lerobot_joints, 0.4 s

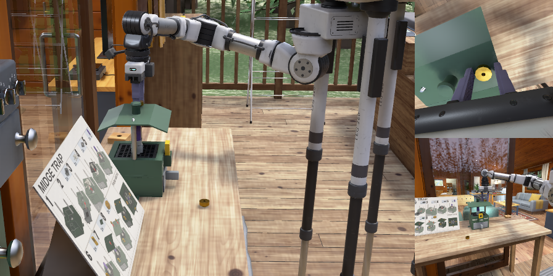R joints 43 101 -79 90 -79 100 -108, 779 34 1034, 1 1 -100, -38 -92 -1, 37. Torso joints 628. Base. Camera 1023 1637 1504, -25 -91 -34, -96 27 1
{"j1.pos": 42.6, "j2.pos": 100.8, "j3.pos": -79.1, "j4.pos": 90.0, "j5.pos": -79.0, "j6.pos": 100.2, "j7.pos": -108.1, "grip.pos": 34, "t1.pos": 628.4, "forward.pos": 0.0, "left.pos": 0.0, "turn_left.pos": 0.0}

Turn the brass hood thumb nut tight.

{"j1.pos": 42.8, "j2.pos": 103.0, "j3.pos": -81.1, "j4.pos": 89.9, "j5.pos": -77.0, "j6.pos": 98.5, "j7.pos": -124.1, "grip.pos": 0, "t1.pos": 627.0, "forward.pos": -0.1, "left.pos": 0.2, "turn_left.pos": 0.0}
